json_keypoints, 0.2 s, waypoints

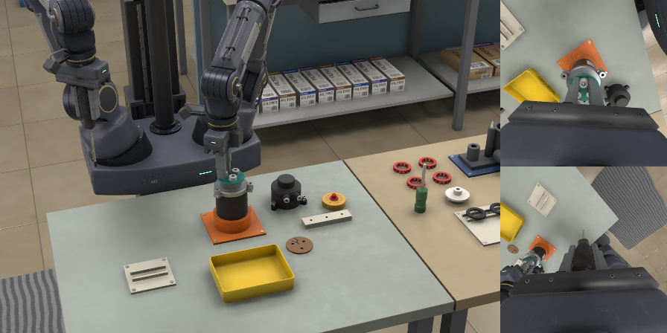R 338 -234 326, 0 0 -100, -67 -74 0, 29. L 401 53 153, 0 0 -100, -79 61 0, 17. Base. Camera 1968 -352 1146, -82 24 -52, 30 95 -2
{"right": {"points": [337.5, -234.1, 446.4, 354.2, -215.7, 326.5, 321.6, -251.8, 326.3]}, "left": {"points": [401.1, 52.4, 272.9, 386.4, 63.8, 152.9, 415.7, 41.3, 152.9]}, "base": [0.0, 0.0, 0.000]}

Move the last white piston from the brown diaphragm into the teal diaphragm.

{"right": {"points": [337.3, -234.0, 446.7, 350.6, -219.4, 326.8, 324.7, -248.0, 326.6]}, "left": {"points": [401.5, 52.7, 272.3, 381.9, 67.7, 152.4, 420.7, 37.9, 152.2]}, "base": [-0.1, 0.0, 0.000]}
